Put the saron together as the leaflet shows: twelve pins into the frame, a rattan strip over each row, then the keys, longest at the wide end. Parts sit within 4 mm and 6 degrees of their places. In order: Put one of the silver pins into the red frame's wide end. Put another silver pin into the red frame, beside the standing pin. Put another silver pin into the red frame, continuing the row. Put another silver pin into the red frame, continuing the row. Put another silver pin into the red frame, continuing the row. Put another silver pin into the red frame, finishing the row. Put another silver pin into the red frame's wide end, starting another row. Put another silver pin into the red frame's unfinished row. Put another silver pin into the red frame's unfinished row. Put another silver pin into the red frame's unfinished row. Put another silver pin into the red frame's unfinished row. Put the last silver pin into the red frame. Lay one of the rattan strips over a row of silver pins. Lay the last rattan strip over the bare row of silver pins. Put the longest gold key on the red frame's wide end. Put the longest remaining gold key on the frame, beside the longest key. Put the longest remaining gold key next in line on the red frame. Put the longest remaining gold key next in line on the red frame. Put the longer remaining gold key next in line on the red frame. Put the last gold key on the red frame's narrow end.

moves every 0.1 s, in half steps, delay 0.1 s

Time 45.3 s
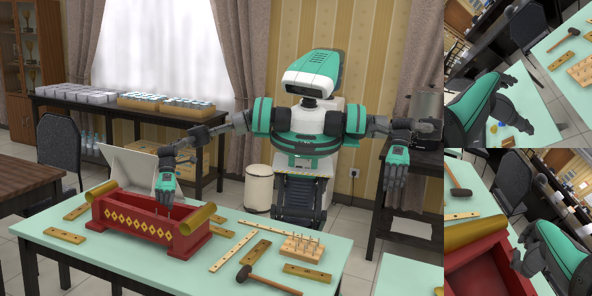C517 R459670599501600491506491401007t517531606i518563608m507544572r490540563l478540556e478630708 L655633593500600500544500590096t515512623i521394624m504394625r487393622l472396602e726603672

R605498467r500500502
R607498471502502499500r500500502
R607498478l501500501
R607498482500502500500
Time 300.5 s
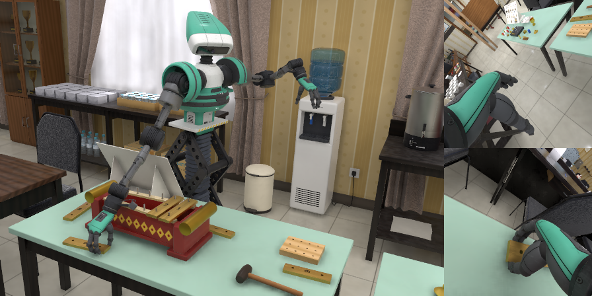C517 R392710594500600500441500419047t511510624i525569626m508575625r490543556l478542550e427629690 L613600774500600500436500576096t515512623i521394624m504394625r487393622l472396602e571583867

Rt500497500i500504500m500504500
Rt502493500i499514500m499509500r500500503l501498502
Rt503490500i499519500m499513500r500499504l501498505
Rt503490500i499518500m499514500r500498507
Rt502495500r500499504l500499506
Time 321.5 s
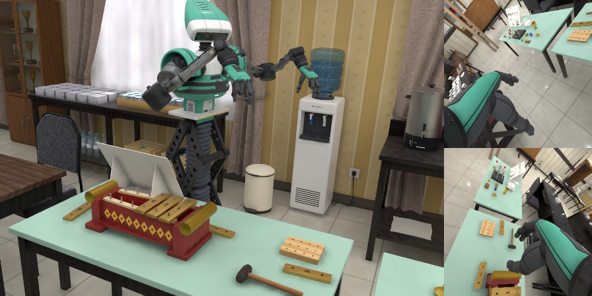C517 R521572640500600500568500427054t515512625i524581625m507581626r490540566l479539559e437576661 L613585774500600500436500576096t515512623i524395624m506394625r490460566l478461560e571572865

B500500497
B499502489
B498504478
B498507466
B497508454
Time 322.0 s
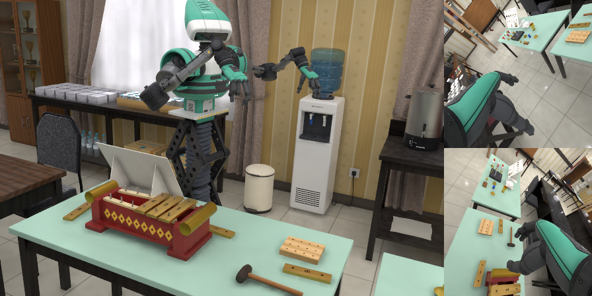C517 R516572639500600500566500425054t515512625i524581625m507581626r490540566l479539559e433576663 L613585770500600500438500579096t515512623i524395624m506394625r490460566l478461560e574572863

B496510444
B496512437
B496513430
B496513425
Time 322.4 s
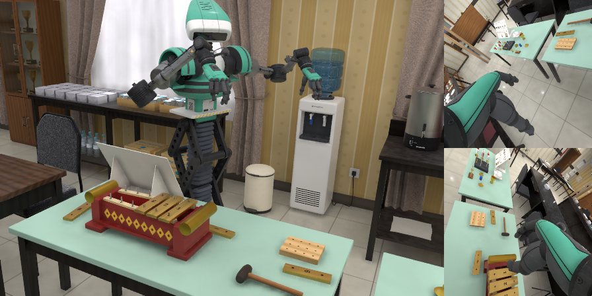C517 R496572640500600500553500415054t515512625i524581625m507581626r490540566l479539559e417576676 L612585753500600500451500587096t515512623i524395624m506394625r490460566l478461560e588572851

B496514422
B495515421
B495515422
B496514425
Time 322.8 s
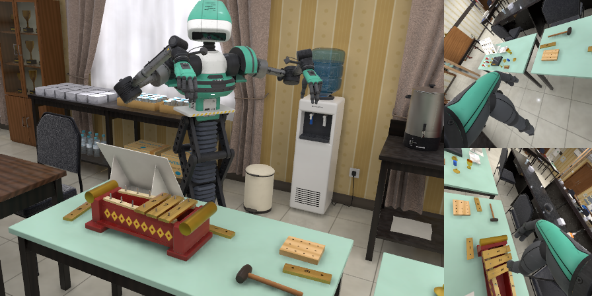C517 R466572646500600500532500405054t515512625i524581625m507581626r490540566l479539559e398576699 L605585730500600500472500596096t515512623i524395624m506394625r490460566l478461560e604572831

B496513431
B496511438
B496509446
B497508456
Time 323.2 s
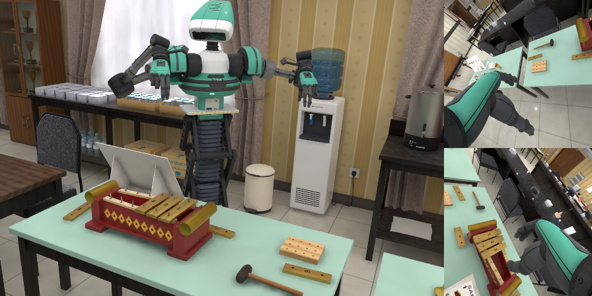C517 R442572657500600500512500401054t515512625i524581625m507581626r490540566l479539559e386576723 L595585711500600500493500600096t515512623i524395624m506394625r490460566l478461560e615572809

B498506467
B499504479
B499502491
B500501495
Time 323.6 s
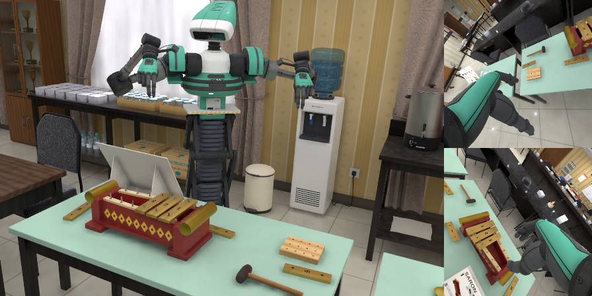C517 R430572665500600500502500400054t515512625i524581625m507581626r490540566l479539559e382576736 L588585702500600500503500600096t515512623i524395624m506394625r490460566l478461560e618572798

B500500491
B500500483
B500500476
B500501469
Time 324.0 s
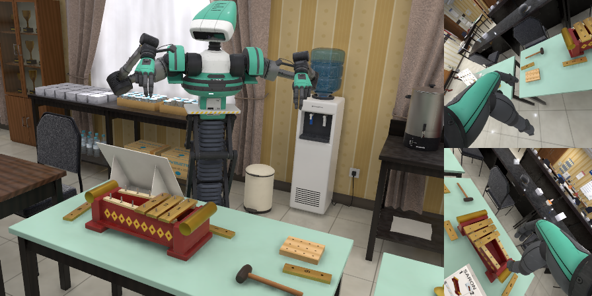C517 R427572666500600500499500400054t515512625i524581625m507581626r490540566l479539559e380576740 L586585699500600500506500600096t515512623i524395624m506394625r490460566l478461560e618572794

B500501463
B500501456
B500502449
B500502443
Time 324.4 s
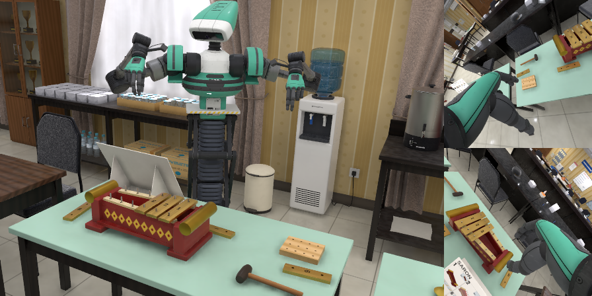C517 R414572674500600500488500401054t515512625i524581625m507581626r490540566l479539559e376576752 L575585690500600500517500599096t515512623i524395624m506394625r490460566l478461560e618572781

B500502438
B500502433
B500502429
B500502425
